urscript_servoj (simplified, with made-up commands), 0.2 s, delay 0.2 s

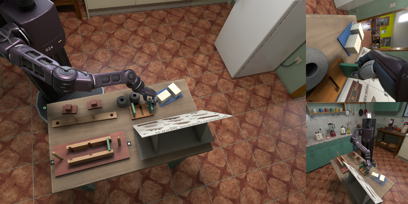R joints 92 -2 -114 66 -132 46 -150, 639 106 59, 47 -35 -81, 59 80 0, 6, tips 12 30 106, 18 48 106, 3 49 106, -8 33 56, -17 33 50. Torso joints 509. Base. Camera 850 -314 986, -20 42 -88, 79 60 11
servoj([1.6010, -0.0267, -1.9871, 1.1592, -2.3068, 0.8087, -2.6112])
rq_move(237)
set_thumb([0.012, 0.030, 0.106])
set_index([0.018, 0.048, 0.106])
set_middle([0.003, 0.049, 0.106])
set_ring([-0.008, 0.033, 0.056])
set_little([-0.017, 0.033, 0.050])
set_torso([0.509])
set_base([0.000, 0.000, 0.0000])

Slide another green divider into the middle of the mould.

servoj([1.6145, -0.0210, -1.9828, 1.1704, -2.2956, 0.8154, -2.6164])
rq_move(255)
set_thumb([0.012, 0.037, 0.104])
set_index([0.018, 0.043, 0.104])
set_middle([0.003, 0.043, 0.104])
set_ring([-0.008, 0.034, 0.056])
set_little([-0.018, 0.033, 0.049])
set_base([0.000, 0.000, 0.0002])
